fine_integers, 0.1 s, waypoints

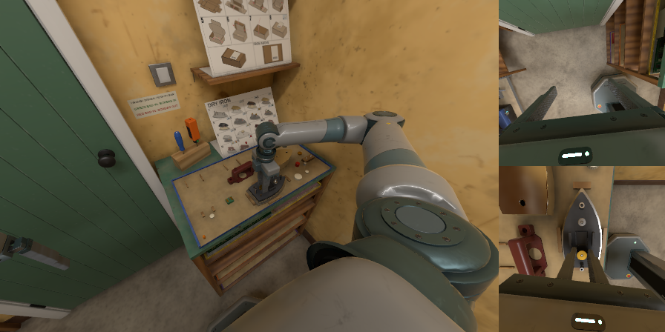R 458 -344 60, 0 0 -100, -99 16 0, 27. L 496 344 142, 0 0 -100, 0 -100 0, 128. Base. Head -34 44. Camera 122 -46 621, 59 -40 -70, -56 -83 0
45811,-34435,6037,-20389,23897,-6,2741,49615,34448,14235,31411,5,-40,12800,0,0,0,-5971,7737

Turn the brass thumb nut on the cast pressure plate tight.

46123,-34376,6046,-28508,13248,23,2741,49601,34435,14254,31410,7,-22,12800,-9,-6,-11,-5831,7774
